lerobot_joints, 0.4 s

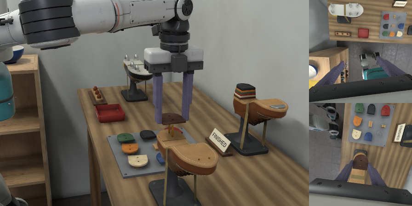R joints 127 69 -124 93 -77 90 -59, 449 -437 202, 1 1 -100, 98 -19 1, 57. L joints 153 35 -111 99 141 -101 59, 336 161 430, 0 0 -100, 0 -100 0, 128. Torso joints 348. Camera 29 -1131 531, 44 83 -34, 88 -47 2
{"right_j1.pos": 127.1, "right_j2.pos": 68.5, "right_j3.pos": -124.0, "right_j4.pos": 92.7, "right_j5.pos": -77.1, "right_j6.pos": 90.0, "right_j7.pos": -58.9, "right_grip.pos": 45, "left_j1.pos": 152.9, "left_j2.pos": 35.3, "left_j3.pos": -111.3, "left_j4.pos": 99.3, "left_j5.pos": 141.5, "left_j6.pos": -101.0, "left_j7.pos": 59.3, "left_grip.pos": 100, "t1.pos": 348.2}

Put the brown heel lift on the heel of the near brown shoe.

{"right_j1.pos": 126.7, "right_j2.pos": 68.6, "right_j3.pos": -124.1, "right_j4.pos": 92.7, "right_j5.pos": -77.4, "right_j6.pos": 89.7, "right_j7.pos": -58.9, "right_grip.pos": 39, "left_j1.pos": 152.9, "left_j2.pos": 35.3, "left_j3.pos": -111.3, "left_j4.pos": 99.3, "left_j5.pos": 141.5, "left_j6.pos": -101.0, "left_j7.pos": 59.3, "left_grip.pos": 100, "t1.pos": 348.0}
